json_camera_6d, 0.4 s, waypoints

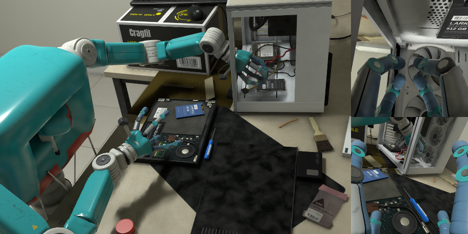R -42 28 1307, 68 -54 49, 70 67 -25, 126, tips 0 -73 123, 72 0 123, 0 72 123, -72 0 123. L 297 -134 1491, 82 56 13, -19 5 98, 20, tips 0 17 123, 17 0 123, 0 -16 123, -16 0 123. Camera 936, -14 -79 -59
{"right": {"position": [-0.042, 0.028, 1.307], "rotation": [0.194, -0.514, -0.835, 0.704, 0.666, -0.246], "gripper": 0.126, "thumb": [0.000, -0.073, 0.123], "index": [0.072, 0.000, 0.123], "middle": [0.000, 0.072, 0.123], "ring": [-0.072, 0.000, 0.123]}, "left": {"position": [0.297, -0.134, 1.491], "rotation": [-0.543, 0.826, -0.152, -0.191, 0.054, 0.980], "gripper": 0.020, "thumb": [0.000, 0.017, 0.123], "index": [0.017, 0.000, 0.123], "middle": [0.000, -0.016, 0.123], "ring": [-0.016, 0.000, 0.123]}}

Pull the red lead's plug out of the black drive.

{"right": {"position": [-0.044, 0.029, 1.304], "rotation": [0.192, -0.512, -0.837, 0.706, 0.665, -0.245], "gripper": 0.126, "thumb": [0.000, -0.073, 0.123], "index": [0.072, 0.000, 0.123], "middle": [0.000, 0.072, 0.123], "ring": [-0.072, 0.000, 0.123]}, "left": {"position": [0.287, -0.131, 1.475], "rotation": [-0.492, 0.861, -0.127, -0.239, 0.007, 0.971], "gripper": 0.019, "thumb": [0.000, 0.016, 0.123], "index": [0.017, 0.000, 0.123], "middle": [0.000, -0.017, 0.123], "ring": [-0.017, 0.000, 0.123]}}
